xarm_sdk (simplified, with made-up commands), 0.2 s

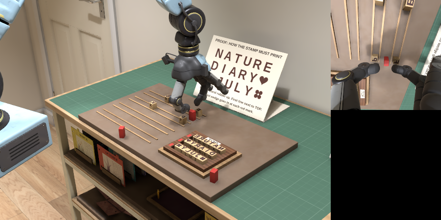R 629 -235 66, 4 -2 -100, 98 -21 4, 28, tips 0 -27 158, 30 122 159, 0 24 160, -30 125 157. Camera -443 -854 695, 74 49 -46, 53 -84 -5
arm.set_servo_cartesian([629.2, -235.0, 65.6, 177.8, 0.4, 78.0])
arm.set_gripper_position(156)
arm.move_thumb(0.0, -27.1, 158.1)
arm.move_index(30.3, 122.5, 159.0)
arm.move_middle(0.0, 24.2, 160.4)
arm.move_ring(-30.3, 124.5, 157.0)

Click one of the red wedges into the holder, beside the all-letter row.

arm.set_servo_cartesian([632.4, -233.9, 55.8, 177.8, 0.4, 77.1])
arm.set_gripper_position(105)
arm.move_thumb(0.0, -22.0, 158.1)
arm.move_index(30.3, 124.4, 157.0)
arm.move_middle(0.0, 19.2, 160.4)
arm.move_ring(-30.3, 124.4, 157.1)
